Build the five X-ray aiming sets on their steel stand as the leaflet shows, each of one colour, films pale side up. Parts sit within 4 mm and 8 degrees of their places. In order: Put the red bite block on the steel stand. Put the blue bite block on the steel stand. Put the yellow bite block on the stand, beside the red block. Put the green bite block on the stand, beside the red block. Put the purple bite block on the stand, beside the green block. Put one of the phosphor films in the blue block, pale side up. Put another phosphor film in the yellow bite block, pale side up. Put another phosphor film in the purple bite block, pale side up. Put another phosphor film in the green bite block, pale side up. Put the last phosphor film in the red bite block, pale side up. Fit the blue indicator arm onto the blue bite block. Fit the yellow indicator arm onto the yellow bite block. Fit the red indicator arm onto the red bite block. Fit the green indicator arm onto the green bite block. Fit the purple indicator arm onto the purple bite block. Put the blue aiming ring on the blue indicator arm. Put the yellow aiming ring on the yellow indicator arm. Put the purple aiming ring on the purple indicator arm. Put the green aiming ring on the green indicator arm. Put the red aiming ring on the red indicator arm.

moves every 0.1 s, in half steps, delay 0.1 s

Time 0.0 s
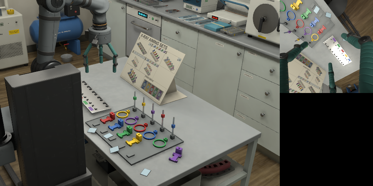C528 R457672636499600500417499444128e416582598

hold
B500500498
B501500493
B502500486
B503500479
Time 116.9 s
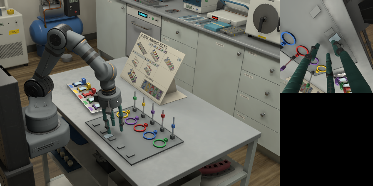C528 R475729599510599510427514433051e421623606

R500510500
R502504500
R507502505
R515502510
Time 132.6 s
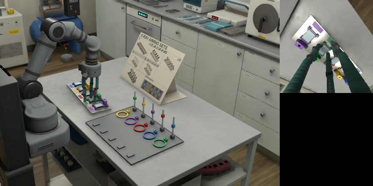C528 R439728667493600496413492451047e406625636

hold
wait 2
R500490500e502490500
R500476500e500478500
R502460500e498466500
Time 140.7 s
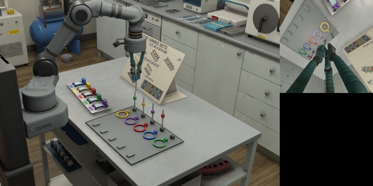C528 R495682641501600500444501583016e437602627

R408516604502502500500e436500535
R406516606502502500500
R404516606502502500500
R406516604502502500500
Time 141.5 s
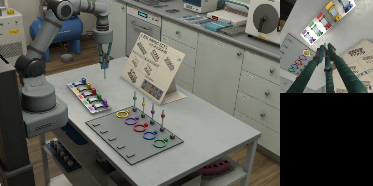C528 R454689687500600500447500585016e414604645

R406522604502502500500e460540557
R409526602502502500500
R418532593504502501500
R430534581504502501500
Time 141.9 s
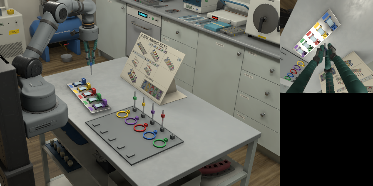C528 R433694709500600499449501586016e405612659

R454534554
R476532529
R492520511
R500506502
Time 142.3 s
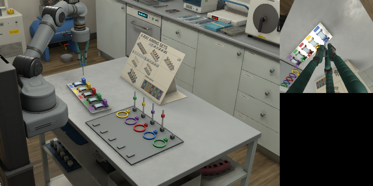C528 R421702722500600500450500586016e401619667

hold
R502500500
hold
R502502500500502500500
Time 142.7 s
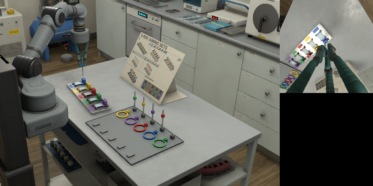C528 R421703722500600501450500586016e401620667

R502506500
R502508500
R502510500
R502510500
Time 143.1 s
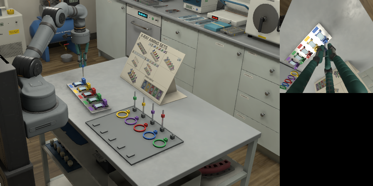C528 R422704722500600501450499587016e401620668

R500512500
R500510500
R500510500
R500510500
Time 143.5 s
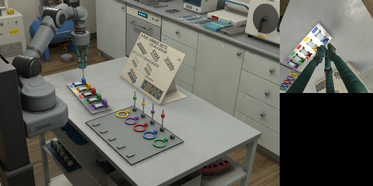C528 R422706722500600501450500587016e401621668

R500512500
R500512500
R500510500
R500510500
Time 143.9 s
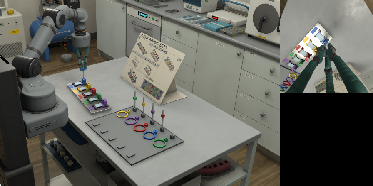C528 R422709722500600501450500587016e401622668

R500510502
R500510502
R500510500
R502510500
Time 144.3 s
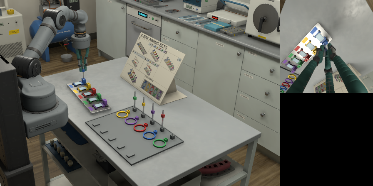C528 R422711722500600501450500587016e401623669

R502508500
R502506500
hold
hold
R500500500
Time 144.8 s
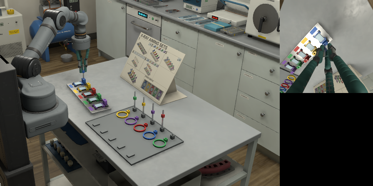C528 R422712722500600501450499587016e401624669

hold
hold
hold
R500500500500500500512
hold
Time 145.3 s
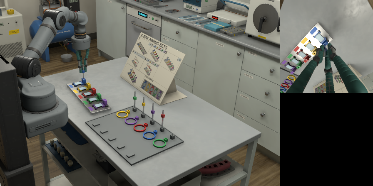C528 R422712722500600501450499587016e401624669

hold
hold
hold
hold
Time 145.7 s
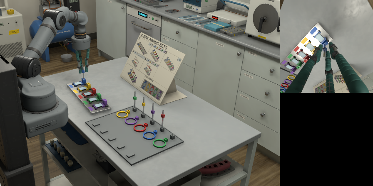C528 R422712722500600501450500587028e401624669

R500492500
R502464500
R507436493
R524412475
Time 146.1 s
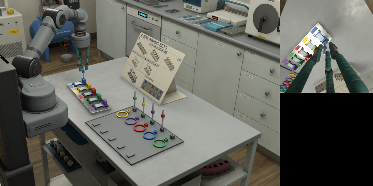C528 R422707722500600501450499587028e401622668

R547410450
R576440422500498502500
R595476400498496502500
R604494394498496500500e540474443
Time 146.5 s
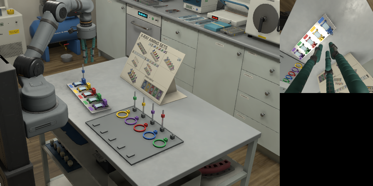C528 R437692707500600502449498586028e407609655

R606500392498496500500
R602502391496496499500
R604504394496496499500
R604508392
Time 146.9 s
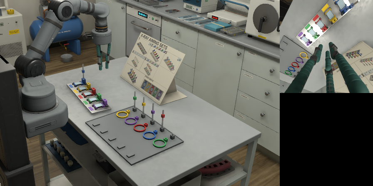C528 R460692683500600501446499584028e417605644

R605510390498496500500
R602510391498496500500e562508462
R604510394498498500500
R602512395498498500500
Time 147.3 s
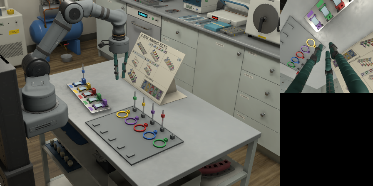C528 R480694663500600501444499583028e427605637

R602514395498496500500
R595518402498496498500
R578522418498498498500
R552524445
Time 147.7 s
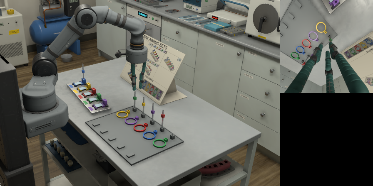C528 R501697641499600500442499582028e444607629

R531522468
R512512488
hold
R498500502
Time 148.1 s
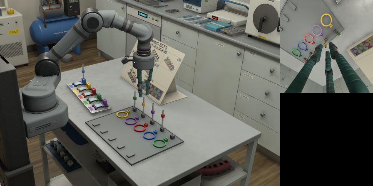C528 R507701634500600500442500581028e451610625

hold
R502502502
R503508505500498500500
R503516507
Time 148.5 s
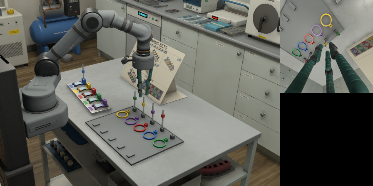C528 R507701635500600500442500581028e451610626

R501522504
R500532502e506518503
R500546500e506526503
R500552500
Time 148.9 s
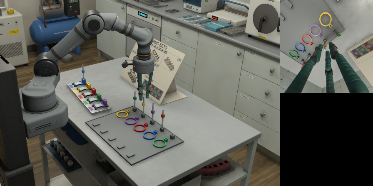C528 R507707636500600500441500581028e453613626

R500538500
R500522500
R500508500
hold
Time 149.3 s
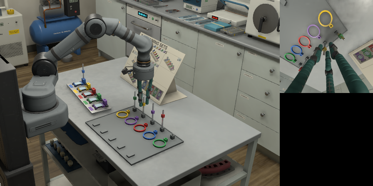C528 R507715636500600500441500581028e454617627

R500502500
R500502500500500500485
hold
hold
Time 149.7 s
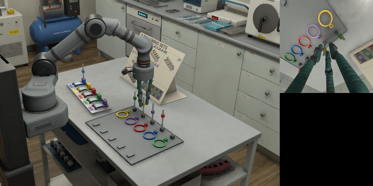C528 R507715636500600500441500581026e454617627

hold
hold
hold
hold
R500500500500500500506
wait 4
R500468500
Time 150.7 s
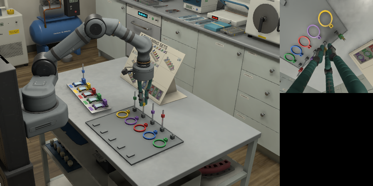C528 R507715636500600500441500581016e454617627

R500432500
R500396500
R495374503
R475374523500502502500
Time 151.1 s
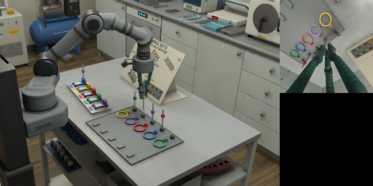C528 R507702636501600500441500581016e451611626

R447394547
R419436575500504502500
R400476595e422488535
R391504602500504502500
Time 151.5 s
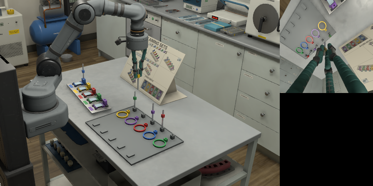C528 R497679645501600501443500582016e440602628

R393518600500504500500
R395526600500504500500
R395530598500504502500
R395534596502504502500
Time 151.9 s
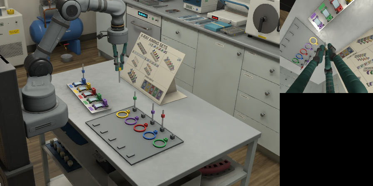C528 R473682667501600500445501584016e423601637

R395536596502504500500
R395538596502504500500e447524543
R397538597502504500500e449530545
R404538589502504500500
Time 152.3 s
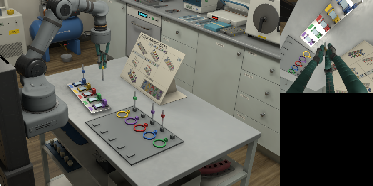C528 R451690688500600499448501585016e412604646

R418536577
R442532556504502501500
R465528533
R488516514
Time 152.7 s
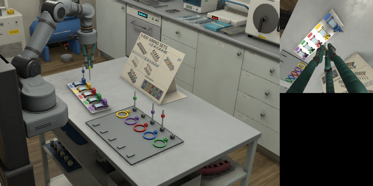C528 R432699705500600499450501587016e404610656

hold
R502500500
hold
hold
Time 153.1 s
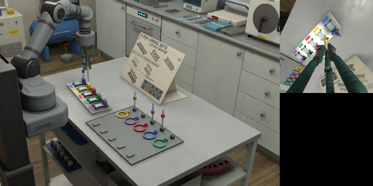C528 R431701707500600500450500587016e403611656

R500504500
R502508500
R502510500
R500510500
R500510500
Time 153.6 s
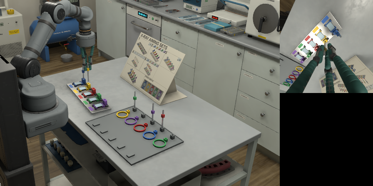C528 R431703707500600500450500587016e404612657

R500510500
R500512500
R500512500
R500510500
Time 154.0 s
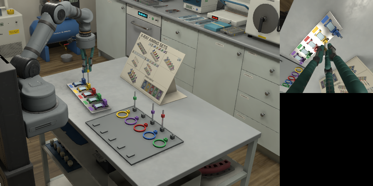C528 R431705707500600500450500587016e404613657

R500510500
R500510500
R502512500
R502512500
